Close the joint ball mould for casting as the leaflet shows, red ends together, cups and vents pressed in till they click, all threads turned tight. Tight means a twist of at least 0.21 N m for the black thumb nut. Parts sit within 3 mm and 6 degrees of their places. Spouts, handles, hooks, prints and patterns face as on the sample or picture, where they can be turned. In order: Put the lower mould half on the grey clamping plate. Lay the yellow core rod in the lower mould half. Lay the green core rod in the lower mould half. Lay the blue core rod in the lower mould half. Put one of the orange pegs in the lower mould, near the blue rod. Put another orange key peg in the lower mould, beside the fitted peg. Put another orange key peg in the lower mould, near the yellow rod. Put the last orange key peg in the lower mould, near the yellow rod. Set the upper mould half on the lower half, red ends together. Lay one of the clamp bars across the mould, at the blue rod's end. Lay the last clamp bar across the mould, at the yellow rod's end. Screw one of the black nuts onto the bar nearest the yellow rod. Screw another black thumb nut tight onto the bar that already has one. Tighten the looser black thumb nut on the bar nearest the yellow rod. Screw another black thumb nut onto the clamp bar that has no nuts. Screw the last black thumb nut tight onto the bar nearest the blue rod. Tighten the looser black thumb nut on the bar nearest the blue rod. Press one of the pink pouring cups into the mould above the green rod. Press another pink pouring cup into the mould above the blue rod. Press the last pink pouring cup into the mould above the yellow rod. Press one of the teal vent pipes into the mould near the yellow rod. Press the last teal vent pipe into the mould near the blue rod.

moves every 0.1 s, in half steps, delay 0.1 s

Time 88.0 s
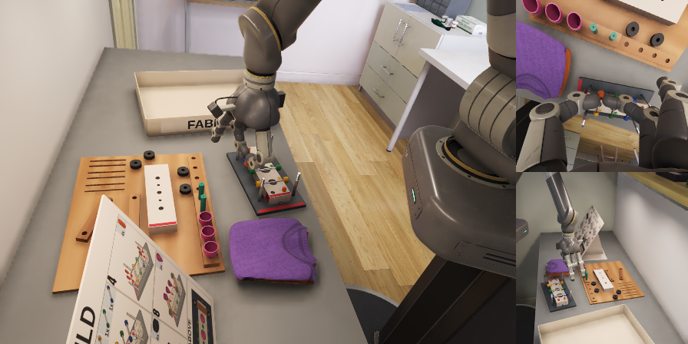C538 R510616405499600500445500584002t500485658i530600675m500511660r470600675e556469364

R561526496501440497500r500497501
R552538497499446498500
R538548498499460498500
R521550498500478500500
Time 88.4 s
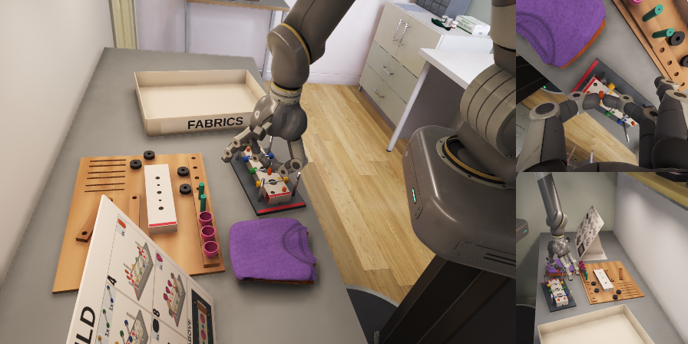C538 R523622404500600500413500550002t500485658i530598676m500511660r470596676e560467370

R508540499500492500500
R503526501
R500514500
hold
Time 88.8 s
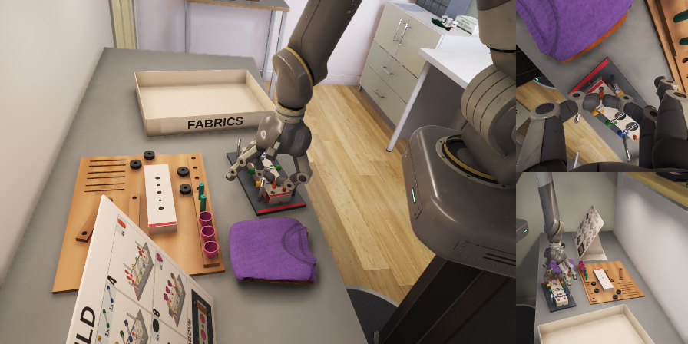C538 R526631404500600500409500541002t500485658i530598676m500511660r470595676e554471375

hold
hold
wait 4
R500508500498500501500
R500516500
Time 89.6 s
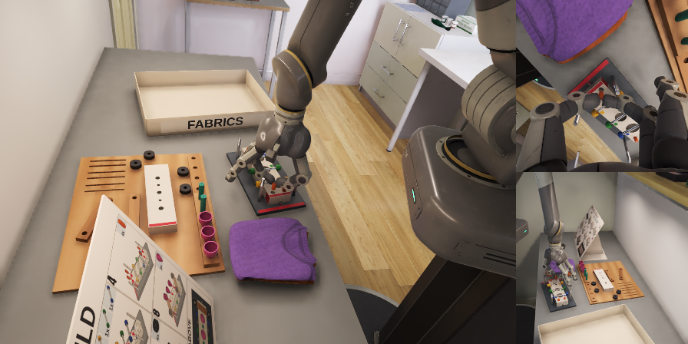C538 R526631404500600500409500541002t500485658i530598676m500511660r470595676e553471376

R500520500
R500520500
R500516500
R500512500
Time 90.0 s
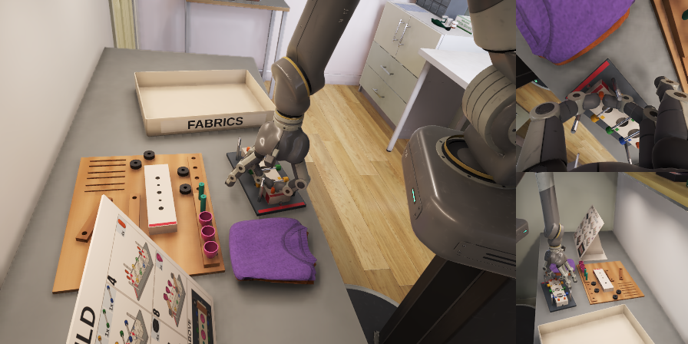C538 R526635404500600499409500541002t500485658i530598676m500511660r470595676e550473379

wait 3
R500500500t500503498m500496498
Rt500500501m500499500
R500498500t500498500m500502500
Rt500497500m500503500
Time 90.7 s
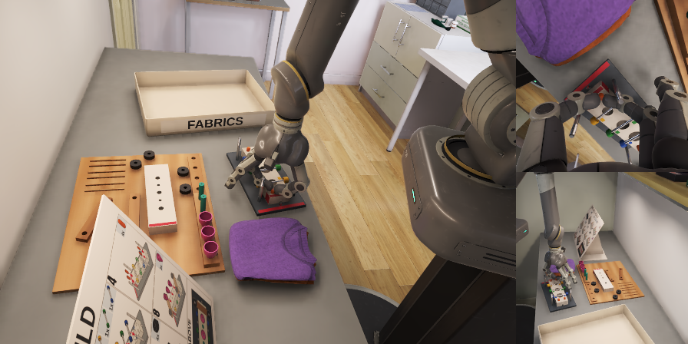C538 R526636404500600499409500541003t500485658i530598676m500511660r470595676e549474380

R500498500t500495500m500505500
R500494500t500491500i500510494m500510500r500511494
R499482498t500483501i500516490m500517500r500517491
R495468498499498498500t500480505i500520487m500524507r500517490
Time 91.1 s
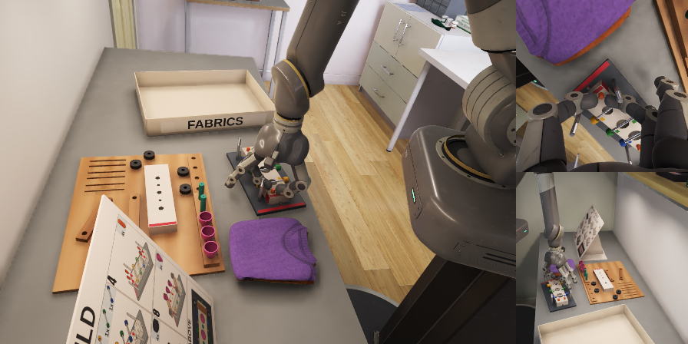C538 R526636404500600499409500541012t500481658i530599675m500515660r470597675e550474380

R478446498500492500500t500481509i500516489m500521510r500516489
R456430496500486500500t500487508i500512491r500514490
R430432490500478500500i500508494r500511491
R410448487500472500500i500505496
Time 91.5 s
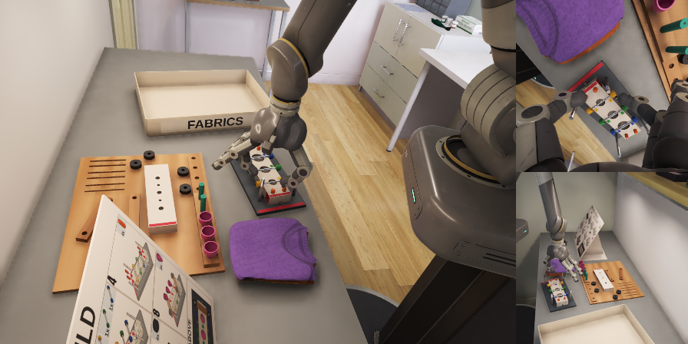C538 R521624403500600499407500536056t500460665i530619661m500540669r470618663e557468373

R399466487500470500500r500503497
R396478486501468502500e466522483
R394488485501466504500i500501499
R394498485501468504500t500500499
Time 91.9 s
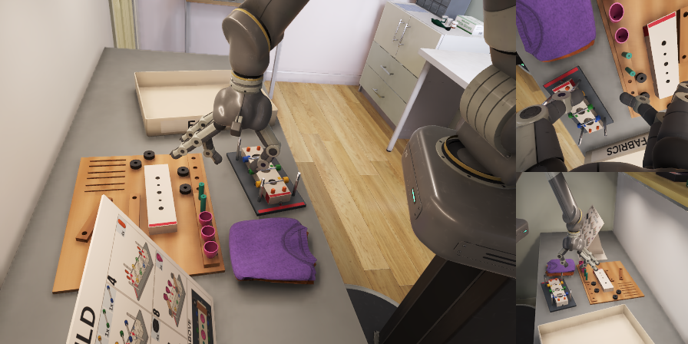C538 R500616400499600499401499513061t500457668i530624658m500541670r470624657e554470368

R394508487501468502500
R397516488501468502500
R403530488500470504500
R417540489500474504500
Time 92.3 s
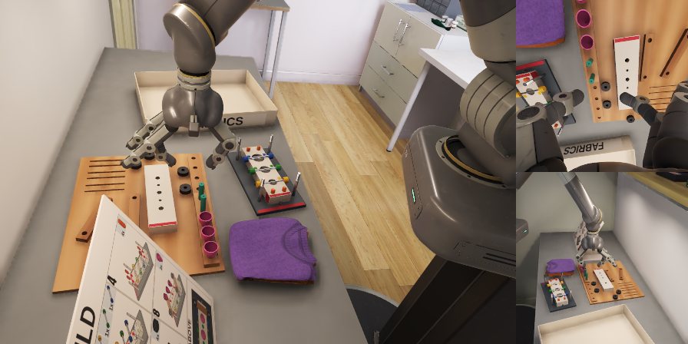C538 R476617397499600500401499488061t500457668i530624658m500541670r470624657e542479368

R442546494500482504500
R466548496499490503500
R487538499
R496524501
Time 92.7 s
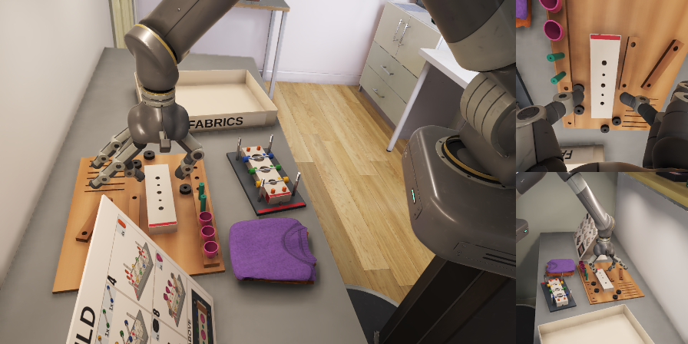C538 R463627395498600499404498473061t500457668i530623658m500541670r470624657e532490370

R501510502501500502500
hold
R502500499
hold
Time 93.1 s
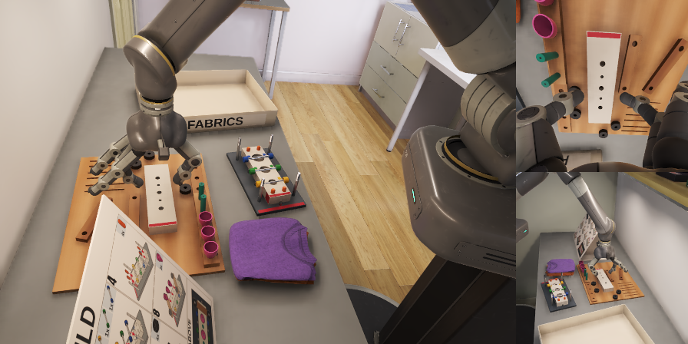C538 R462630395498600499404497473061t500457668i530623658m500541670r470624657e530492371

hold
hold
R500512500501500502500
R500526500
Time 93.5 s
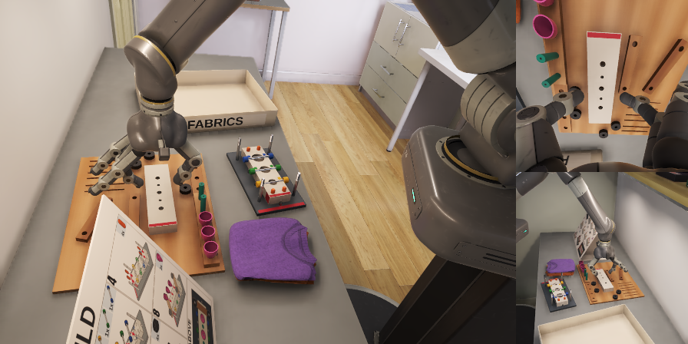C538 R462630395497600499404497473061t500457668i530623658m500541670r470624657e530492371

R499534498
R497534499
R500526500
R501516502
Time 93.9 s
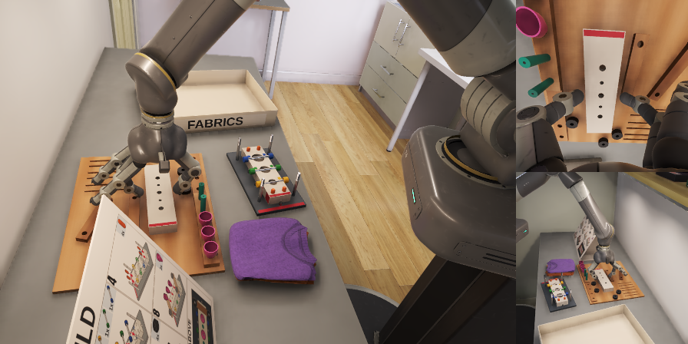C538 R462638395497600499404497473061t500457668i530623658m500541670r470624657e527496371

hold
hold
hold
R500502500t500502498m500499500
R500504500t500503500i500499500m500495499r500498502
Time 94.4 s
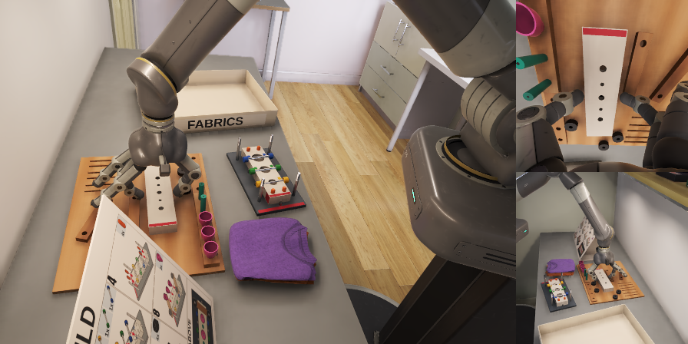C538 R462639395497600499404496473061t500457667i530623658m500541670r470624657e527497372

R500506500t500501498i500501499m500497496r500501500
R500506500t500500501m500498500r500500501
Rt500502500i500502498m500497500r500497503
Rt500506499i500497502m500493499r500493506
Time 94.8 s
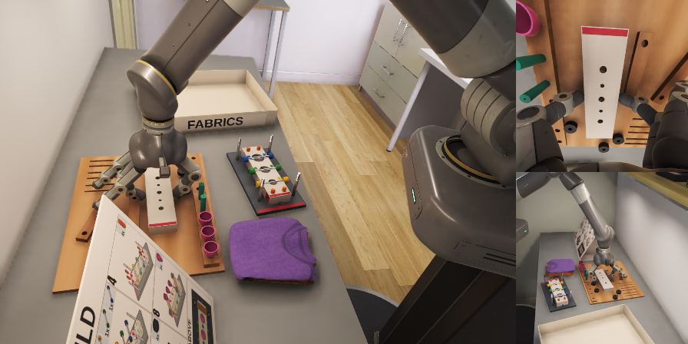C538 R462640395497600499404497473056t500459666i530621660m500538668r470625657e526497372

Rt500506498i500493506m500492498r500490508
Ri500492506r500491507
Rt500508497m500489496
Rt500518493i500499501m500474490r500501499
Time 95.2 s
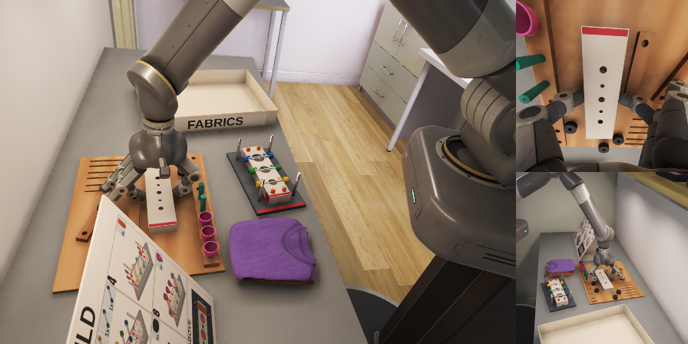C538 R462640395497600499404496473052t500461666i530613667m500536668r470611668e526498372

Rt500528487i500498501m500459479r500502498
Rt500530486i500496503m500456476r500501499
R500496500m500457476r500501500
R500482500i500495503r500501499
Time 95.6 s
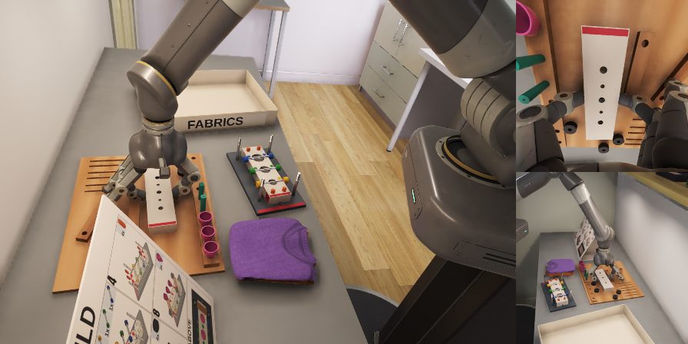C538 R462640395497600499404497473049t500462665i530610669m500534667r470607671e526498372

R503464501i500499501
R515440507t500528487r500499501
R529422515500498500500i500498501r500495503e543446494
R550428526i500499501r500495503
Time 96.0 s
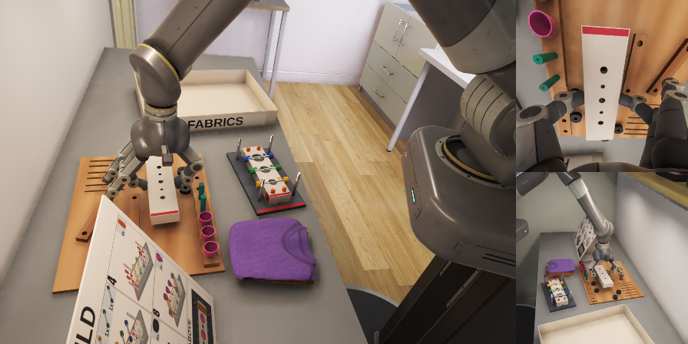C538 R464631396496600499404496473048t500463664i530608670m500534667r470608670e530492371

R571444535499498498500t500528488r500498501
R584460541499496498500i500499501r500499501
R589470543i500500499r500498501
R592478544499496498500i500501499r500499500
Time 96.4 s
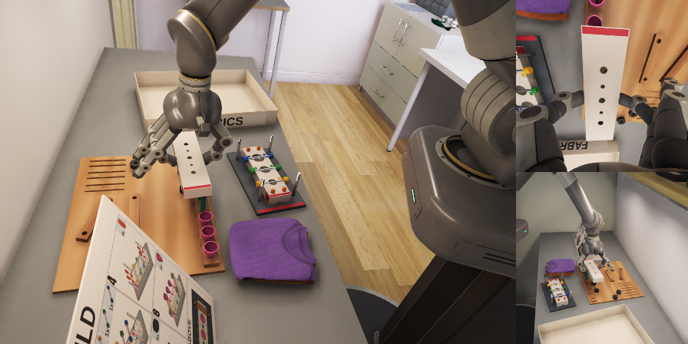C538 R480619404496600499405496470049t500462664i530606671m500534667r470605672e542479374

R592484544499496498500r500502498
R592490546501496497500r500500499
R592494546501496497500r500496502
R592498544499496498500
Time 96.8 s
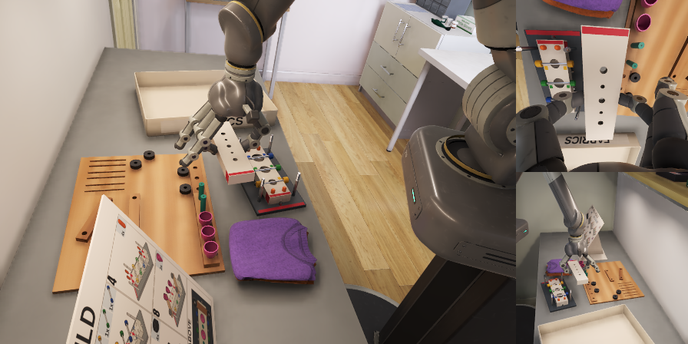C538 R501616414496600499406496467049t500462664i530603673m500534667r470603672e554471380

R589504543r500494503
R581514540499498498500
R569526534501496497500
R538538520502498499500r500497501
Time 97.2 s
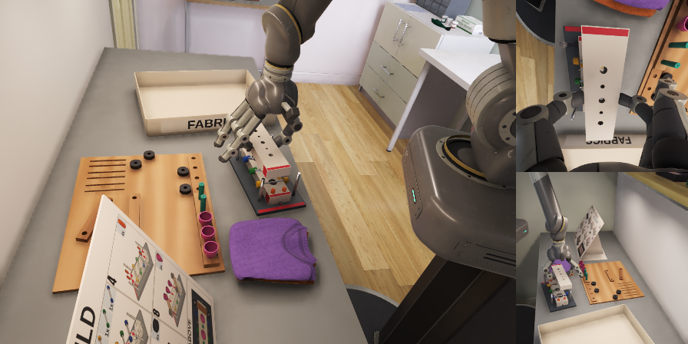C538 R519619423497600498406496465049t500462664i530603673m500534667r470597675e562467387

R511544507
R500536500
R499522498
hold
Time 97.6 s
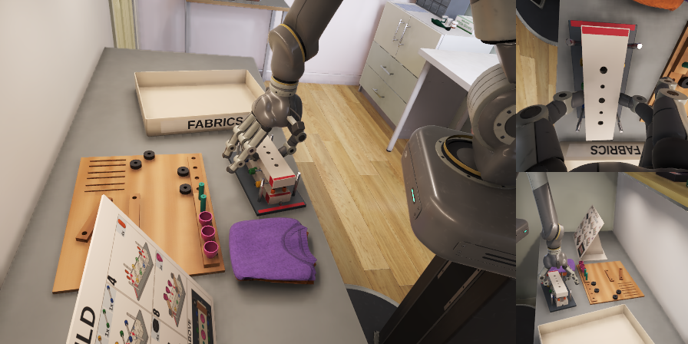C538 R522627424497600499407497464049t500462664i530603674m500534667r470594676e558471392

hold
R500498500
hold
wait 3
R500504500499500503500
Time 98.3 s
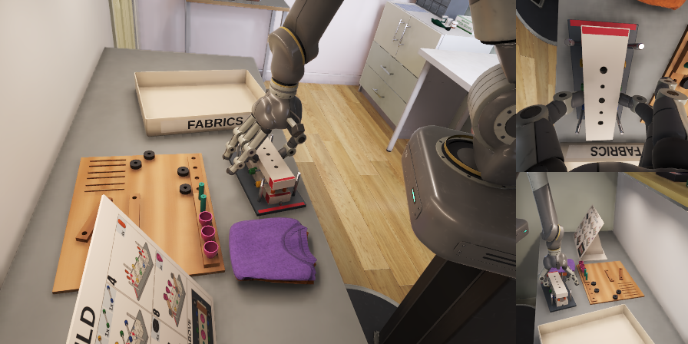C538 R523628424497600499407497464049t500462664i530603674m500534667r470594676e557471393

R499510503495500504500
R499518503497500503500
R500520500
R501518497
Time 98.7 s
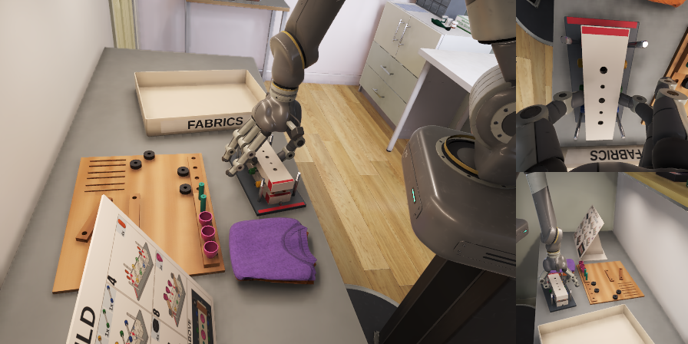C538 R522631425495600497407494465049t500462664i530603674m500534667r470594676e557473397

R500512500e489510504
Re494504500
hold
R500502500
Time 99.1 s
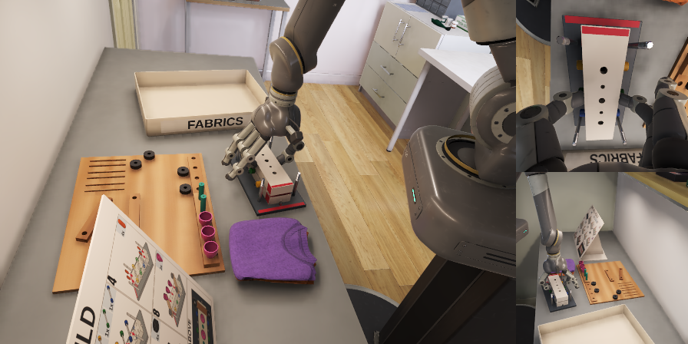C538 R522633425495600497407495465048t500462664i530603674m500534667r470594676e555474398

hold
hold
R500498500500500500500
hold
